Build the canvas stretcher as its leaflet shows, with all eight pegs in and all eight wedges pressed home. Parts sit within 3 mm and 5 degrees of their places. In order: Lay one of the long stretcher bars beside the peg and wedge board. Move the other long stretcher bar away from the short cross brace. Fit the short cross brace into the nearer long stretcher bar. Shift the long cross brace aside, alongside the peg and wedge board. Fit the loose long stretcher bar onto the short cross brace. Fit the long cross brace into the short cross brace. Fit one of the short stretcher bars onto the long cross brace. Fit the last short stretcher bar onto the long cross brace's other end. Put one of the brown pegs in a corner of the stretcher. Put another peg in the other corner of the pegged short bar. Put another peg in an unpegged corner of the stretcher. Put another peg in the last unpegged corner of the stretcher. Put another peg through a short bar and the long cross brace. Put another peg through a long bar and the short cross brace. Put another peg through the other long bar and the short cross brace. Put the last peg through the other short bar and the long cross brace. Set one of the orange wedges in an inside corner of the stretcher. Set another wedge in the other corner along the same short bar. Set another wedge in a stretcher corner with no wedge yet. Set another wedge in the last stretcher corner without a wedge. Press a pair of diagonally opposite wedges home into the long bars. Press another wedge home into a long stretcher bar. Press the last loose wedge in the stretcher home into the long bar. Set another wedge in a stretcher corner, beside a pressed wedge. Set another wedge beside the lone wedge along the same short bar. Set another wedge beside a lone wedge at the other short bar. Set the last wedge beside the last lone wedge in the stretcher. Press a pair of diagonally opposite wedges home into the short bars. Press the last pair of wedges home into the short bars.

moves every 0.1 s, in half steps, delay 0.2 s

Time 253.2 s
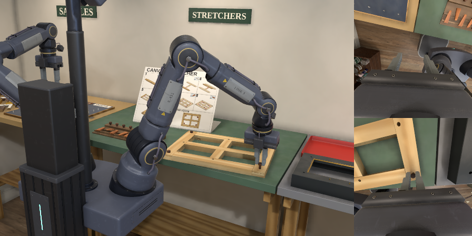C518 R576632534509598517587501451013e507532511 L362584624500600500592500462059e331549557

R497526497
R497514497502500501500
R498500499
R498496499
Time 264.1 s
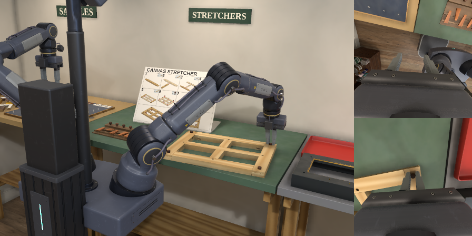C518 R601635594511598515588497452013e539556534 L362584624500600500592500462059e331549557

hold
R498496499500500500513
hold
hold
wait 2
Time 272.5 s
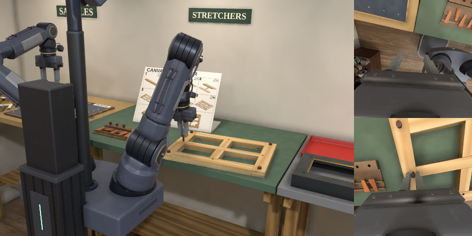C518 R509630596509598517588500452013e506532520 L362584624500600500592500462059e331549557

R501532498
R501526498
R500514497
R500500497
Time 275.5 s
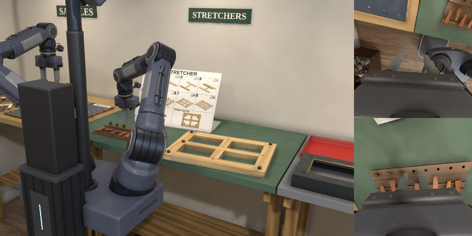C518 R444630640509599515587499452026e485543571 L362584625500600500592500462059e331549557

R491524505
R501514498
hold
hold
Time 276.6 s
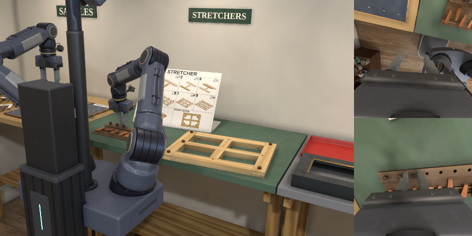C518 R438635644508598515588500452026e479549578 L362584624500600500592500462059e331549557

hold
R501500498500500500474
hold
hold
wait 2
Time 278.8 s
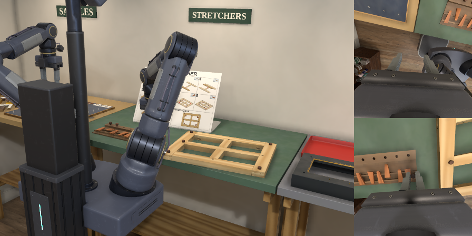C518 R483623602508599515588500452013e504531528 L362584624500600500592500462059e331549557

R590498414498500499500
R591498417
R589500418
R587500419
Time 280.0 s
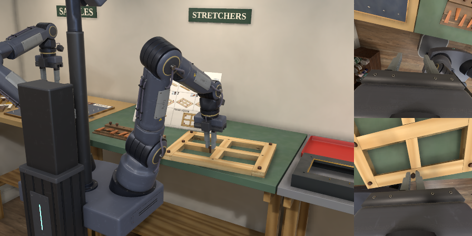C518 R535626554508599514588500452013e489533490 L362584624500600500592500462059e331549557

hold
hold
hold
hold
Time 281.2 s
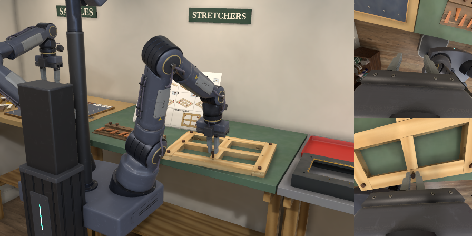C518 R536630554507598516588501452013e490533491 L362584624500600500592500462059e331549557

R500530500
R498526499
R498516499
R500502497
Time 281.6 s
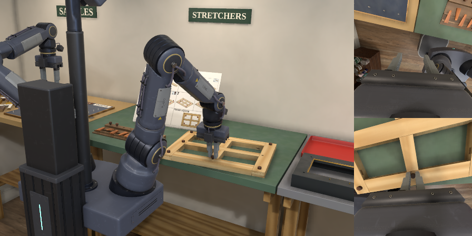C518 R536635554508598519588502452013e492532494 L362584624500600500592500462059e331549557

hold
hold
R500498500500500500513
hold
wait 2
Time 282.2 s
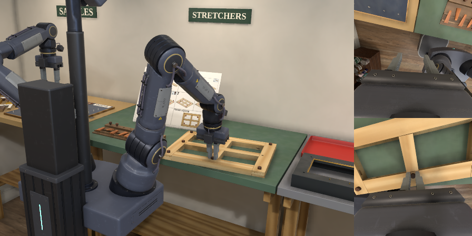C518 R536635554507598518588502452013e492532494 L362584624500600500592500462059e331549557

hold
hold
hold
R500490500
R495478503
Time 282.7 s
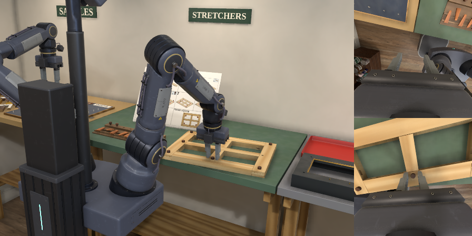C518 R536635554507598518588502452026e492532494 L362584624500600500592500462059e331549557

R468472526500498500500
R439472554500494500500
R421482572499492502500
R411492582499492502500
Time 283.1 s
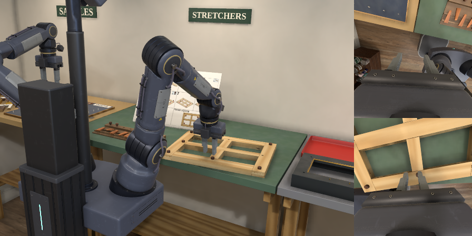C518 R529630560507598518588502453026e491533491 L362584624500600500592500462059e331549557

R405498585500490500500
R402500585500490500500
R401502587500490500500
R404502586502490501500
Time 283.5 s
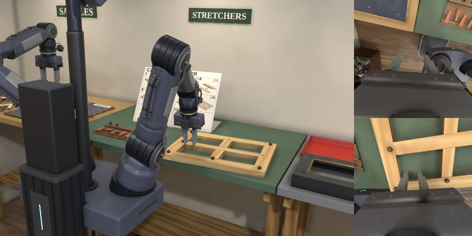C518 R509629577506598517591501460026e498532500 L362584624500600500592500462059e331549557

R405500585502492501500
R404500587502492501500
R404500587500490500500
R402500585499490502500
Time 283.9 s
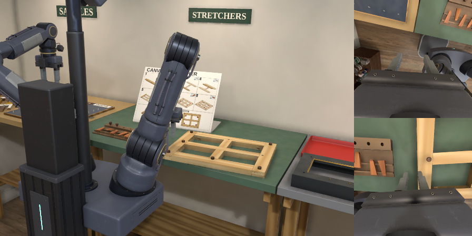C518 R491629594506598518594501465026e504531516 L362584624500600500592500462059e331549557

R404500584500490503500
R405500585502490501500
R405500585500492500500
R404500584500492500500
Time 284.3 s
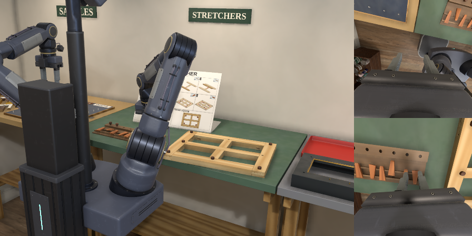C518 R468629615504598517596501473026e501534546 L362584624500600500592500462059e331549557

R404500584500490500500
R407500583502490501500
R412500580503492500500
R417502574501492498500
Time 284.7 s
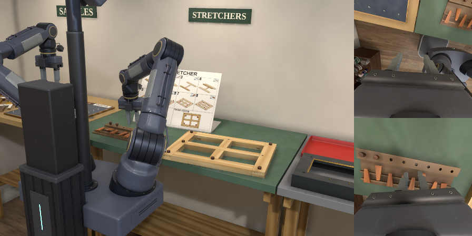C518 R446629634503599517598500479026e489541567 L362584625500600500592500462059e331549557

R427512562500492500500
R447522547502494501500e462542549
R471524525
R491524508
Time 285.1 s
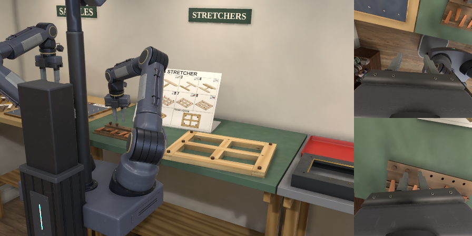C518 R432631647503599516599499484026e478549578 L362584625500600500592500462059e331549557

R501514498
hold
hold
hold
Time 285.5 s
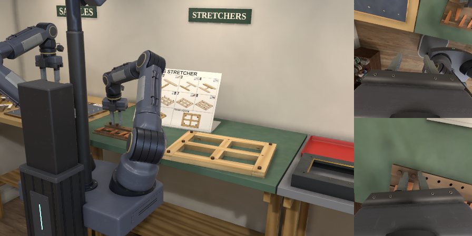C518 R429635649503598517599500485026e476553582 L362584624500600500592500462059e331549557

hold
hold
R501498496
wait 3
R503498497500500500474
hold
hold
R500498497
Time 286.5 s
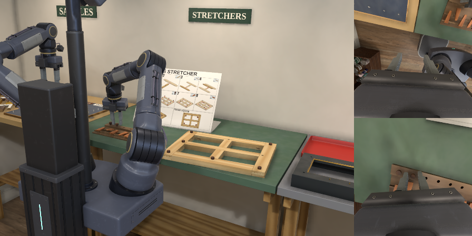C518 R429635649503598517599500485026e476552582 L362584625500600500592500462059e331549557

hold
hold
R501490498
R501476498
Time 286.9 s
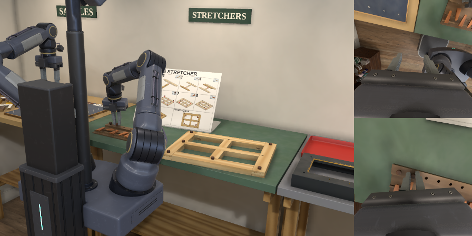C518 R429635649503598517599500485013e476552582 L362584625500600500592500462059e331549557

R516460493
R545446483
R577452473
R599472466
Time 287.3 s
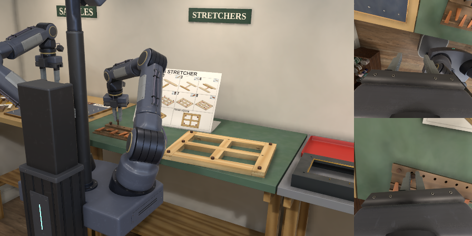C518 R432629648503598517599500485013e477551580 L362584625500600500592500462059e331549557

R613490462
R617496460
R617498460
R620498460e566486443
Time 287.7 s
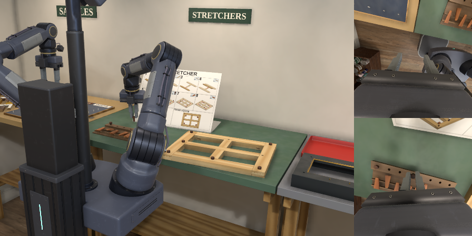C518 R457624640502598518599500485013e494542566 L362584624500600500592500462059e331549557

R617500460
R619500461
R616498461
R617498460
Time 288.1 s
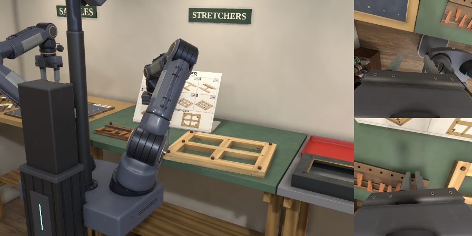C518 R483624632502598518599500485013e507539553 L362584624500600500592500462059e331549557

R616498461
R616498461
R616500461
R614500460
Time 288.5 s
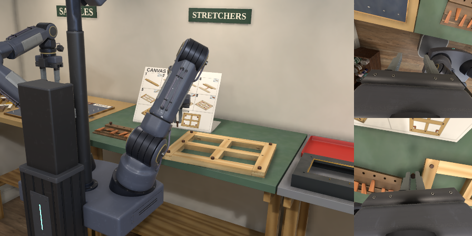C518 R505624625502598517599500485013e513538544 L362584624500600500592500462059e331549557

R616498461
R616498461
R613500462
R613502462
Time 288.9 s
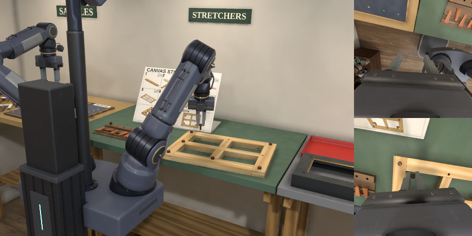C518 R534624616502598517599500484013e519539533 L362584624500600500592500462059e331549557

R599508466
R581516472
R555520481
R525520492e517514501
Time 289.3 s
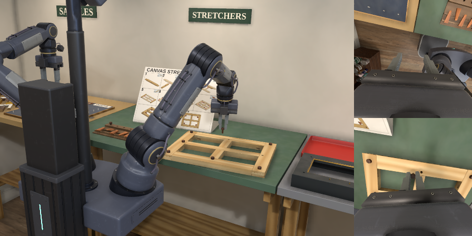C518 R554625609502598517599500484013e523541531 L362584624500600500592500462059e331549557

R504516498
hold
hold
hold
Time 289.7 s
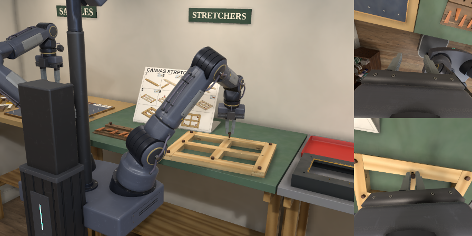C518 R559629608503598517599500484013e526543531 L362584624500600500592500462059e331549557

hold
hold
R497500497
hold
R498498499
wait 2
R498502499499500502500
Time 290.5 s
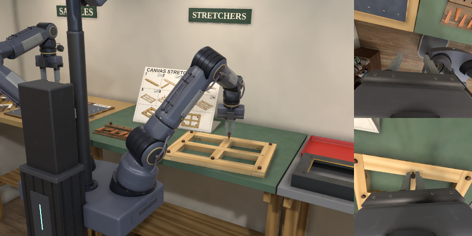C518 R558629608503598517599500484013e526543531 L362584624500600500592500462059e331549557

R497508497
R497520497
R500530497
R500530497
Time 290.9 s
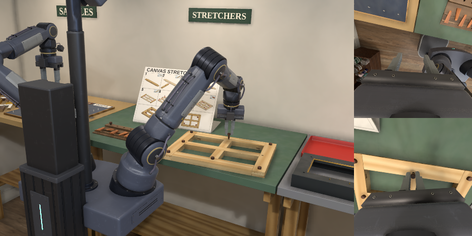C518 R558631607502599517599501484013e527544532 L362584624500600500592500462059e331549557

R500526497
R500514497
R500500497
hold
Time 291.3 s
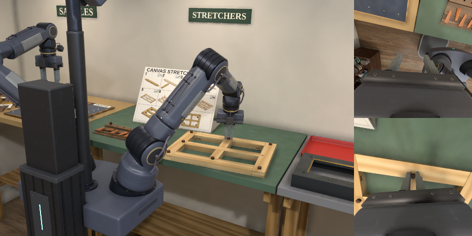C518 R558635607502598517599500484013e528545533 L362584624500600500592500462059e331549557

hold
R498496499500500500513
hold
hold
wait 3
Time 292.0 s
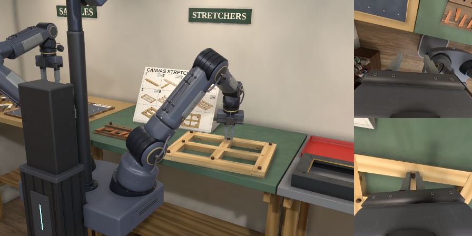C518 R558635607502599517599501484016e527545533 L362584624500600500592500462059e331549557

hold
R501490498
R494478500
R458470512500496500500
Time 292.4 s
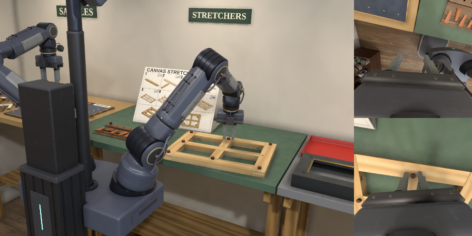C518 R558634607502599517599501484026e527544533 L362584624500600500592500462059e331549557

R420470524500494500500
R392480535500492500500
R381490539500490500500
R376498539500490500500
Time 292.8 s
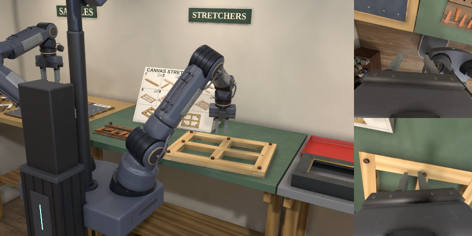C518 R547629611502599517599501487026e524542533 L362584624500600500592500462059e331549557

R374500541500492500500
R374500541500492500500
R378498539500490500500
R377498538500490500500
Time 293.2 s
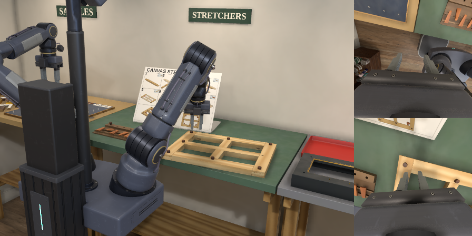C518 R520629620501599517600500494026e519540538 L362584624500600500592500462059e331549557

R376498539502490501500e476506553
R378500539502492501500e474510556
R380500538500492500500
R376498539500490500500
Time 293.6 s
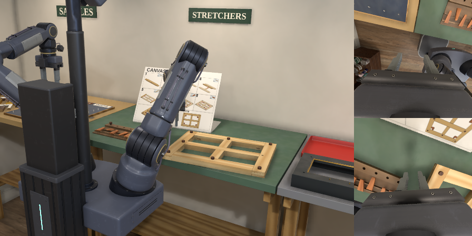C518 R490629630500599517600500502026e511540552 L362584624500600500592500462059e331549557

R377498538502490501500
R380498538502492501500
R378498539502492501500
R376500539500490500500
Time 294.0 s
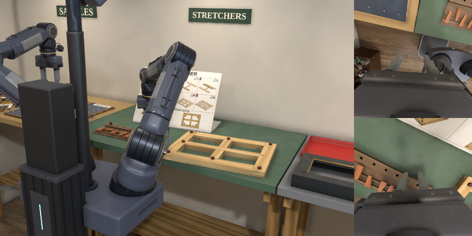C518 R463629639499599517600500509026e500543566 L362584625500600500592500462059e331549557

R381500539500490500500
R381500536502490501500
R388502534502492501500e426540550
R407512529502494501500e436540543
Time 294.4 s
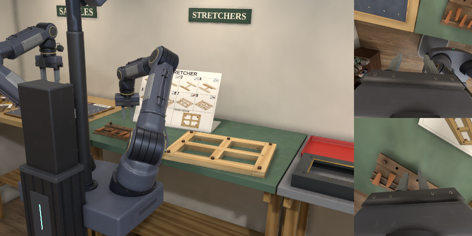C518 R436629648498599516599500516026e483550579 L362584625500600500592500462059e331549557

R428522523502494501500e446536533
R461524512e469524521
R489522501
R500512497
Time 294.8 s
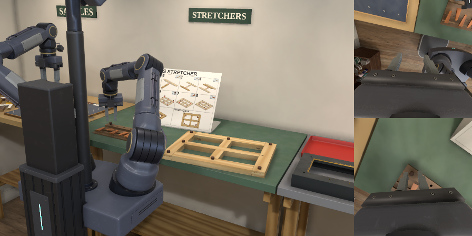C518 R420633653497599516598500520026e472557586 L362584625500600500592500462059e331549557

R503504497
hold
hold
hold
hold
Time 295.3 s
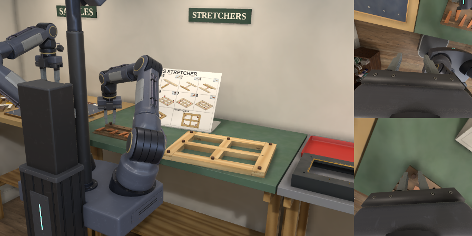C518 R420635653497599517598500520026e472558587 L362584625500600500592500462059e331549557

hold
R503498497
hold
hold
hold
R500498497500500500474
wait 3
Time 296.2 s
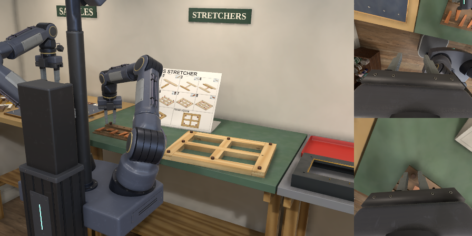C518 R420635653497599517598500520026e472558587 L362584625500600500592500462059e331549557

hold
hold
R501490498
R501476498
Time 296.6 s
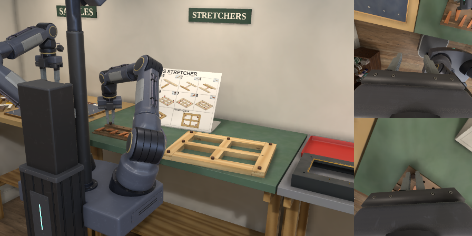C518 R420635653497599516598500520013e472558587 L362584625500600500592500462059e331549557

R517458489
R546446473
R577452458
R600472446
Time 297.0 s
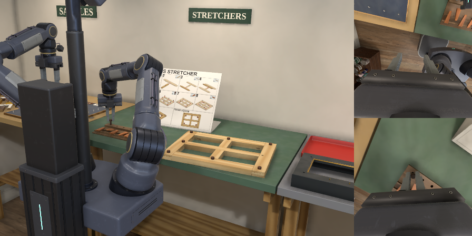C518 R423629652497599517598500520013e476553583 L362584625500600500592500462059e331549557

R612488438
R612496435
R616498436e577470426
R612500438e570478426
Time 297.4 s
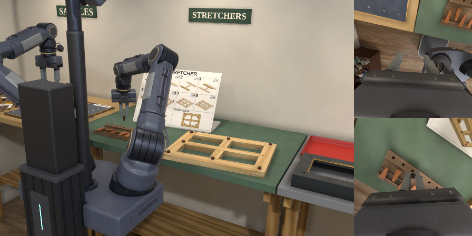C518 R445624640496598517598500520013e494543568 L362584625500600500592500462059e331549557

R616500436498500499500
R616498436
R612498438
R615498437
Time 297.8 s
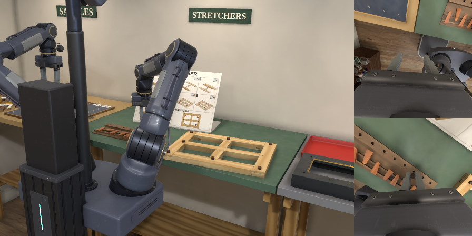C518 R470624627496599517598500520013e508538550 L362584625500600500592500462059e331549557

R614498439
R615498437
R614500436498500499500
R616500436
